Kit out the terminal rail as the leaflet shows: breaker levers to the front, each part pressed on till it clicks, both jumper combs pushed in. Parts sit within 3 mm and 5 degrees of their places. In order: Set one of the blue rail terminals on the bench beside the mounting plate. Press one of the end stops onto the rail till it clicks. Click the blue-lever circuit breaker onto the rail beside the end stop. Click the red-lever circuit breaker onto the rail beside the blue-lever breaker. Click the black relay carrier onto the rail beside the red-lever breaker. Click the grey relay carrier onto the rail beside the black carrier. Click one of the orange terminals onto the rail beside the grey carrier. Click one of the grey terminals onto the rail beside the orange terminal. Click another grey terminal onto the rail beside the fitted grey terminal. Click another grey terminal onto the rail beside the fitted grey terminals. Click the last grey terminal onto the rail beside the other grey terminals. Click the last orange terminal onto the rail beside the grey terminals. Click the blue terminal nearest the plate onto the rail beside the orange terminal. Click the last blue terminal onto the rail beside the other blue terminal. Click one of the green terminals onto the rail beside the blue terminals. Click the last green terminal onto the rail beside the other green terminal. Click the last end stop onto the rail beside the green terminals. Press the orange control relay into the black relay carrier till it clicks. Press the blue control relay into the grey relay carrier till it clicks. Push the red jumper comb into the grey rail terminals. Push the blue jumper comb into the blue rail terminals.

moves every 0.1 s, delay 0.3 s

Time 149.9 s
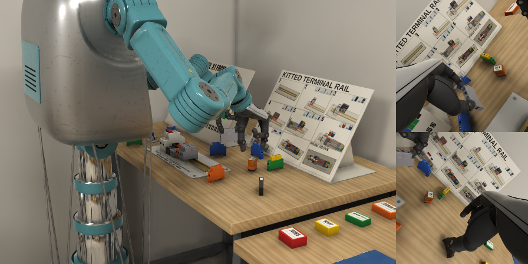C516 R540614616500600500585500553035t515512624i515581625m506544574e500566532 L520614668501600500404501471019t515477624i516430625m507456567e442582709

L466511499501490501500e478510497
L480512499m500499498
L491510500500498501500
L497506500
hold
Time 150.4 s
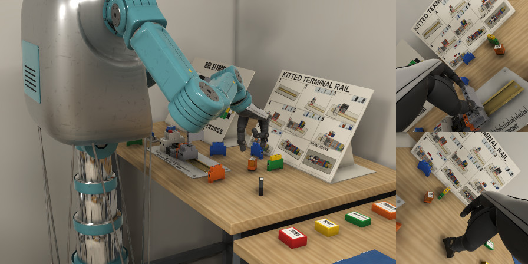C516 R540614616500600500585500553035t515512624i515581625m506544574e500566532 L497616668500600500413500451019t515477624i516430625m507456564e429589708

hold
hold
L500508500502498501500
L499516500503497501500
L499522500
L499524500501499500500
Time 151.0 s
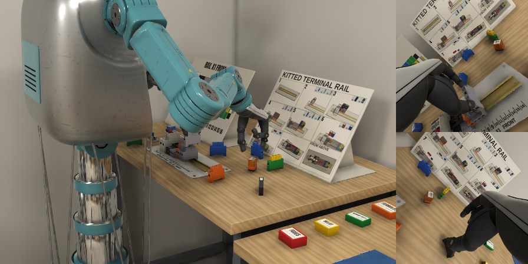C516 R540614616500600500585500553035t515512624i515581625m506544574e500566532 L497618668500600500413500451019t515477624i516430625m507455562e428589707

L499519501
L499511502
L499508502t503479494
L499508501
L499509501
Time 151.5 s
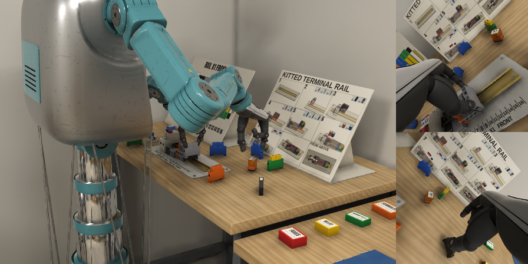C516 R540614616500600500585500553035t515512624i515581625m506544574e500566532 L496628668499600503415500448019t515477624i516430625m507455562e425591706

L498509501
L497509502500500501500
L497510502
L497512502
L496513502500500502500t501479494e499500503
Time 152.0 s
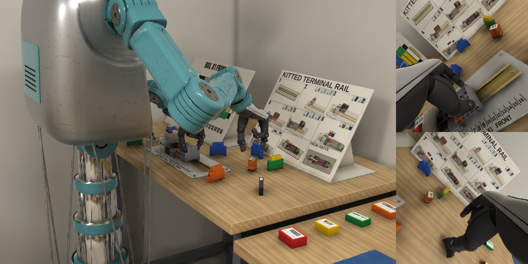C516 R540614616500600500585500553035t515512624i515581625m506544574e500566532 L496632669500600503414501448019t516477624i516430625m507455562e423591707

L496515502
L496516502501500503500
L495516502
hold
hold
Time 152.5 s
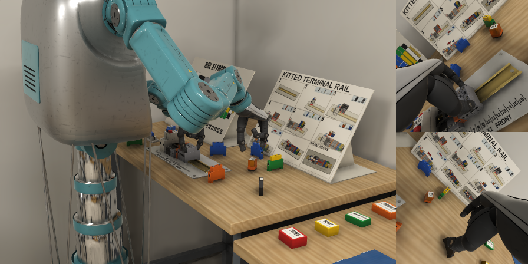C516 R540614616500600500585500553035t515512624i515581625m506544574e500566532 L496632669500600502414501448019t516477623i516430624m507455562e424591707

L498509501t501489498i501510498
L500503500t500501500i500501500
L501501500i500499500
L500500500t500501500i500498500
Lt500501500i500498500
R499500502 L500499500t500502500i500497500
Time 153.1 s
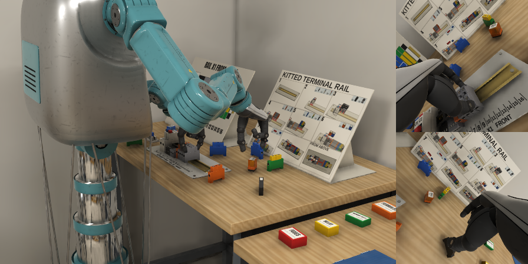C516 R540614616500600500585500553035t515512624i515581625m506544574e500566532 L496632669498600503414500448022t515479624i515429624m507455562e424591707

R492500509500498500500 Lt500507500i500493500m500501504
R482501517500496500500 L500497500t500504501i500496501m500501506
R465504522500494500500 L500488500t500506501i500494501m500500507
R451507523500492500500 L500476503m500500506
R452512517500493500500 L501463514499501500500m500500506
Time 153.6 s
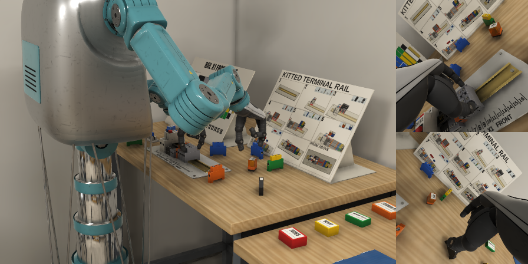C516 R536614620500600500583500556035t515512624i515581625m506544574e499569535 L496631669497600503414499448029t515484624i515423625m507456565e425591707

R462516509500495500500 L503456528499503500500e507489525
R478515504 L505462545499505499500i500499500e500484539
R491512502 L506473557499506499500e489481546
R497507501 L506485563499507499500m500500501e479479547
L506495563499507499500e474478543
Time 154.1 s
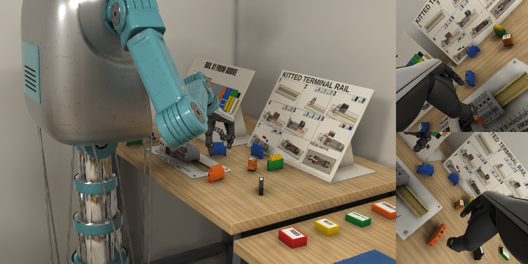C516 R516620628501600500577499564035t515512624i515581625m506544574e491577539 L497613680498600502412499452034t515487625i515420626m507456573e426586717

L505504552499506499500
L504510537499504499500
L502512521
L501510510500501500500
L500506503
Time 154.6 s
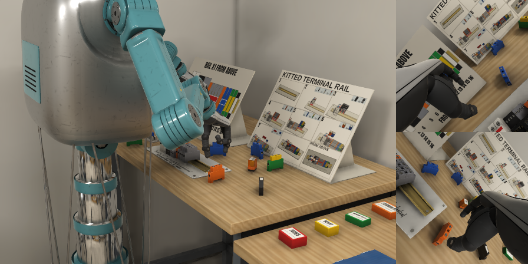C516 R515622628500600500577500564035t515512624i515581625m506544574e490578539 L500611709500600500407500462035t515487625i515419626m507456574e415577736

hold
hold
hold
R500506500t501501500i500499500
R500512499t501507500i501493500m500500499
R500517499t500503500i500498500m500500501
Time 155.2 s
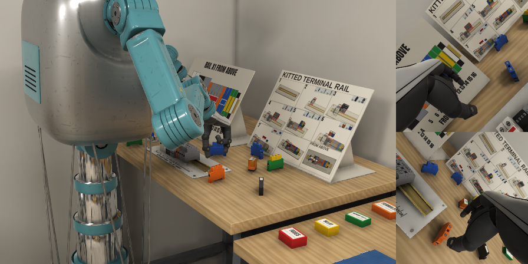C516 R515622628500600500577500564035t515512624i515581625m506544574e490578539 L500614712500600500407500463035t515487625i515419626m507456574e413576737

R500519500500501501500t500505500i500495500m499500500
R500517500t501513498i501488498m500500498
R500514500t500501500i500497500m499500500
R500509500t500503500i500496500m500500501
R499505500m500500501
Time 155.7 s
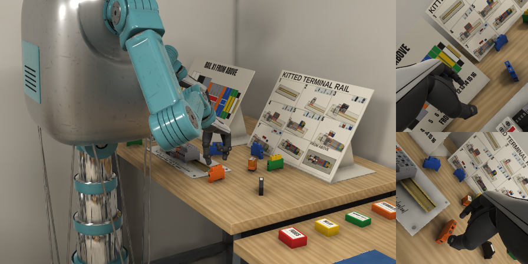C516 R515630628499600500578501563028t515517624i515577625m506544574e487579539 L500614712500600500407500463035t515487625i515419626m507456574e413576737

Rt500506500i500494499m501500499
Rt500508499i500492498m500500497
Rt501509499i501491499m500500497
Rt501510498i501490498m500500497
Rt501511498i501489498m500500497
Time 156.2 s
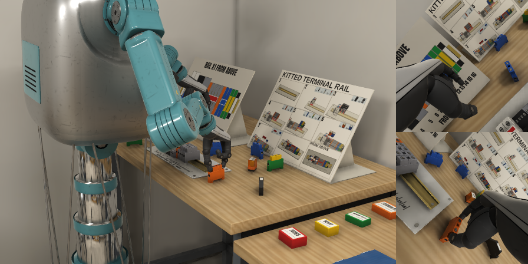C516 R515633628499600500578500563021t515522624i515571625m506543573e486580539 L500614712500600500407500463035t515487625i515419626m507456574e413576737

Rt501512498i501488498m500500497
R500499500t501513497i502487497m500500497
R500489501t501515497i502486497
R501478504t501516497i502484496m500501498
R503467517500502499500t501517496i501483495m500501498
R502460533500503500500e513518539
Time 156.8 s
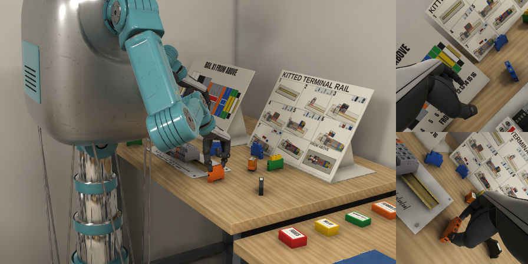C516 R515632628499600500578501563020t515522624i516570625m506544568e487580539 L500614712500600500407500463035t515487625i515419626m507456574e413576737

R497464547500505500500t501519496i502481495m500500498e511525560 L500501501
R489474556500506500500t501520495i503481495e503526573
R476486556500507500500t501521494i503480494e491522573
R467496550500507500500t501522494i503478494m500500499e482516563
R467504536500506499500e479510543
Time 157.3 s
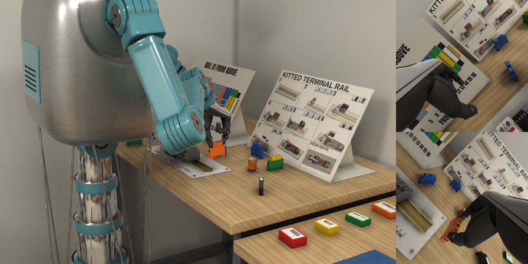C516 R515615644500600501581500558020t515522624i515570625m506544565e491589563 L500614712500600500407500463035t515487625i515419626m507456574e413576737

R472509523500504499500e482506524
R482511511
R492510504
R497506501501500501500t502522494i504478493m500501499
hold
